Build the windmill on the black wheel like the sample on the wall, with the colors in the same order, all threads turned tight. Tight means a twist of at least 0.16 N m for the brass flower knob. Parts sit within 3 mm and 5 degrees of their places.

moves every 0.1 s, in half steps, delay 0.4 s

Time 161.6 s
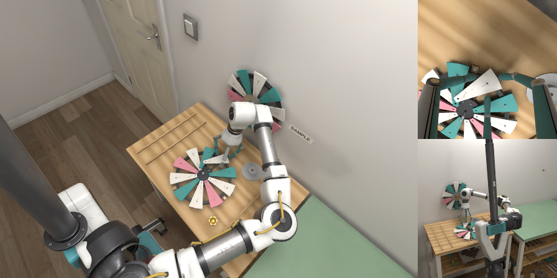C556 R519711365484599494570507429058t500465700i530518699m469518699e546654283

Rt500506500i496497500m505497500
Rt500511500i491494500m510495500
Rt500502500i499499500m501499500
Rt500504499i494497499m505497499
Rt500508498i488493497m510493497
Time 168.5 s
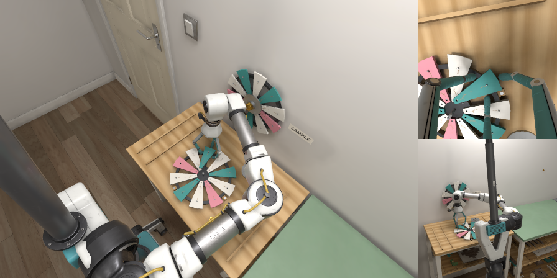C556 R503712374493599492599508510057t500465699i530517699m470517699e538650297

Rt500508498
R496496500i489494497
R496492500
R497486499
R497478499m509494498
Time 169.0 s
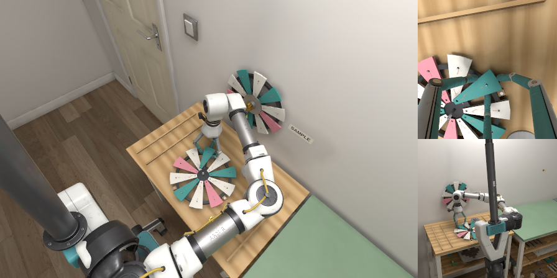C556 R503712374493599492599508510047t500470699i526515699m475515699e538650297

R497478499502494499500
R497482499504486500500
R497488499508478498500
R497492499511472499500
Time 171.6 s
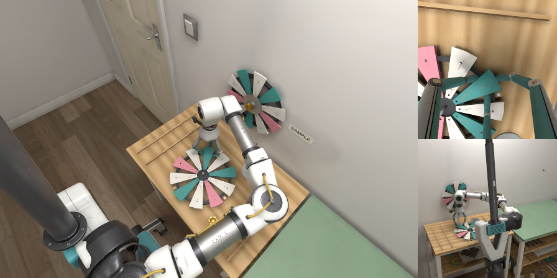C556 R503712374500600502596500530046t500470699i526514699m475514699e541649293

R498496501t500498500
Ri502501500m498501500
Ri502501500m498501500
R497492499t500499501m498501501
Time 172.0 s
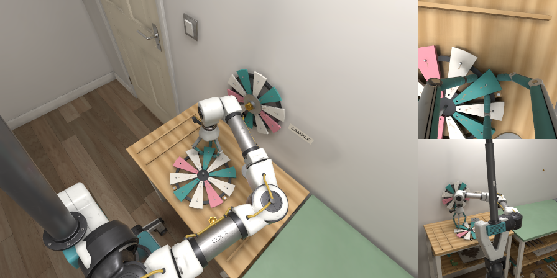C556 R503712374500600502596500530050t500468699i527515699m473515699e541649293

R497484499
R504476496i501501500
R519474488500502500500
R543478478
R570484465500504500500
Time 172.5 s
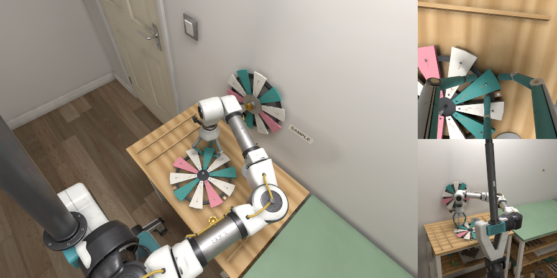C556 R503711374500600502595500530055t500466699i530517699m471517699e541648293

R591488454500504500500m500501500
R607490446497506499500t500499500
R614494442497506499500
R616496442497506499500
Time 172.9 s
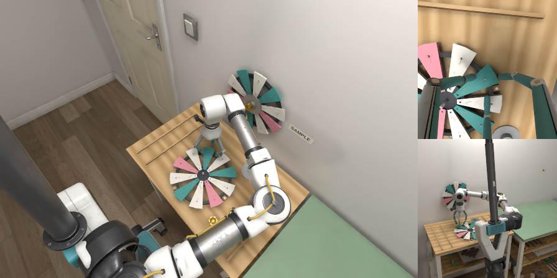C556 R506708373500600502596500529057t500465700i531517699m470517700e542647291

R614500442499506498500
R609502445499506498500
R595504452499506498500
R576506460
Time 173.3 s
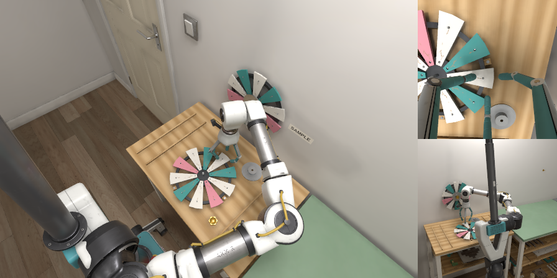C556 R524706364499600501597500526057t500465700i531517699m470518700e547647279

R551506472
R526506485499502498500
R509502496
R500500500
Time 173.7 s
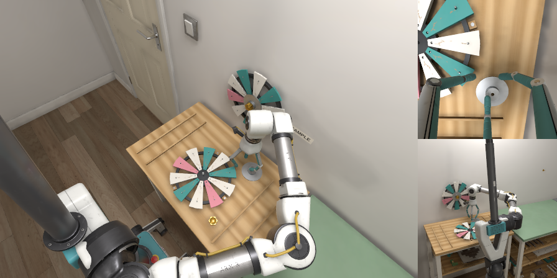C556 R544707355500600501597500523057t500465700i531517699m470518700e551647267

R498498501500500500500
hold
hold
R497508499t500503500i498499500m502498500
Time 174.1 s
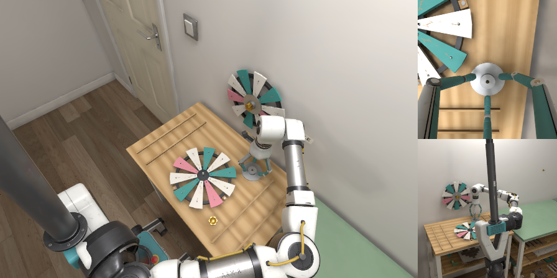C556 R551708351500600500598500521057t500465700i531517699m470518700e552648263

R497520499i497499500m503498500
R497528499t500507498i491495498m509495498
R497526499t500501500i500500501m501500500
Ri501500501m499501501
R497506499t500498501
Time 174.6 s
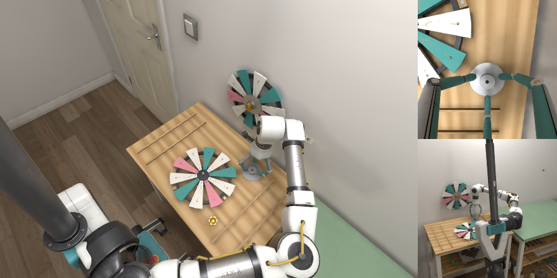C556 R551709351500600500598500521055t500466700i530517699m471517700e552648263

Rm499500500
hold
hold
Rt500506500i495497500m505497500
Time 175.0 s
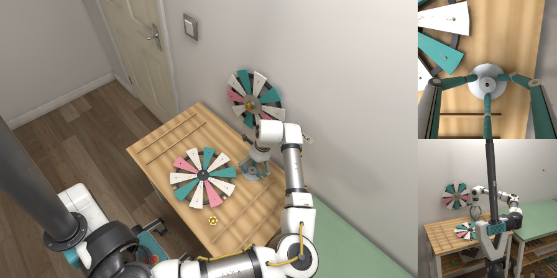C556 R551713351500600500598500521050t500468700i527516700m473516700e552650262

Rt500511500i490495500m510494500
Rt500512500i489494500m510494500
Rt500502500i499500500m501500500
Rt500506497i493496497m507496497
Rt500512495i485491494m515491494
Rt500516494i480488492m520488492
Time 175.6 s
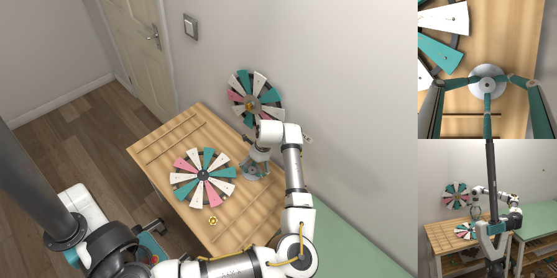C556 R551713351500600500598500521035t500476700i521512700m479512700e552650262

Ri481489493
R496492500t500509498i488492496m512492496
R496484500
R491472500
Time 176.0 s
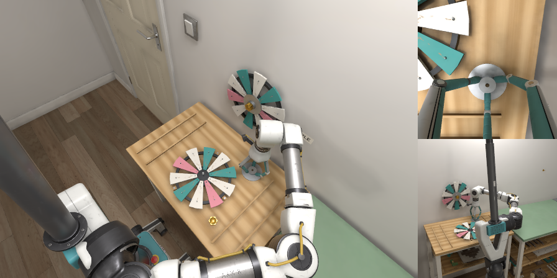C556 R551714351500600500598500521032t500477699i520512699m481511699e552650262

R484460499i488493496e499478507
R460452496
R429448493t500511497i487492496m514492496
R396452490t500513497i485491495m516491495
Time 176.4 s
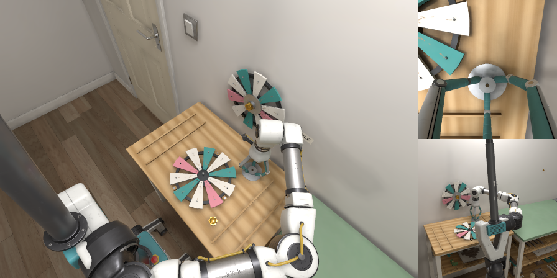C556 R551713351500600500598500521032t500477699i520511699m481511699e552650262

R373458488t500514496i483489494m518490494
R361468487498500501500t500515495i482489493m519489493
R354478486t500514496
R356488485
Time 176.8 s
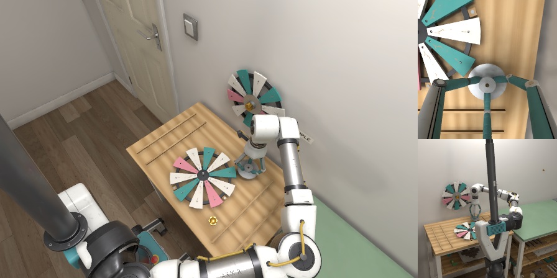C556 R543705350500600501598500521032t500477699i519511699m481511699e552646262

R360494485
R379498487
R401504490e490498534
R431506492
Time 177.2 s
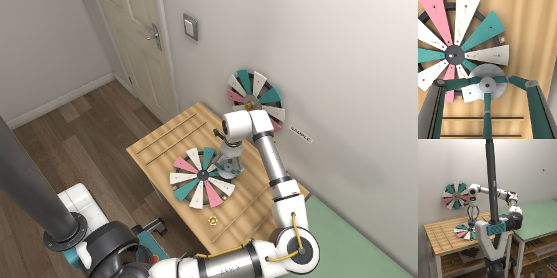C556 R520700348500600500598500521032t500478698i519512699m481511699e551644266

R460506496
hold
hold
hold
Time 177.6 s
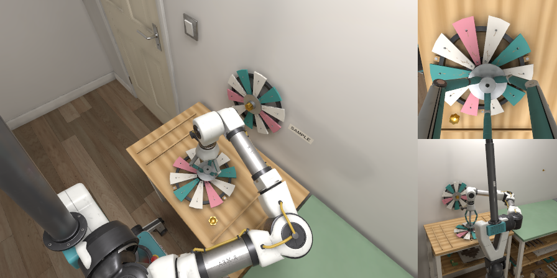C556 R499700345500600500598500521032t500478698i519512699m481511699e549644273

hold
R497500499
R497504499502500499500
R497510499
R497512499501500497500
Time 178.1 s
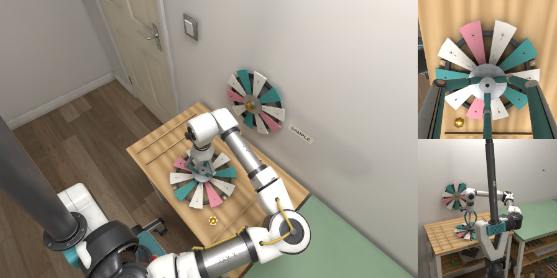C556 R496701345500600500598500521032t500478698i519512699m481511699e548643275

R496512500
R496512500
R496512500
R498512501
